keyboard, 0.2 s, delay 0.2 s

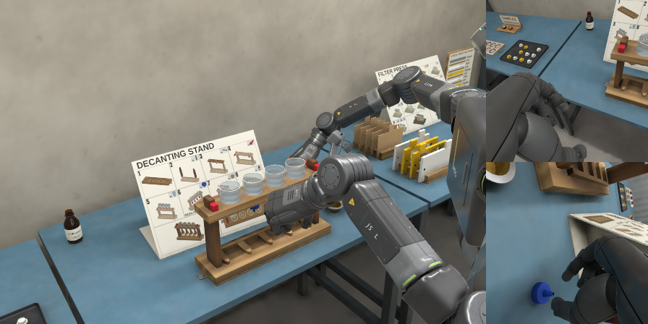R 155 854 1532, -42 88 21, -44 0 -90, 12, tips 15 27 124, 15 66 125, 6 43 75, -10 40 66, -22 39 60. L 69 565 832, 8 90 42, 98 0 -19, 30, tips 15 -16 124, 15 -78 126, 7 -44 74, -10 -40 66, -22 -39 59. Base. Camera 910, -2 45 89, 100 4 0

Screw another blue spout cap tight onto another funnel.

R> a3 f6 w1
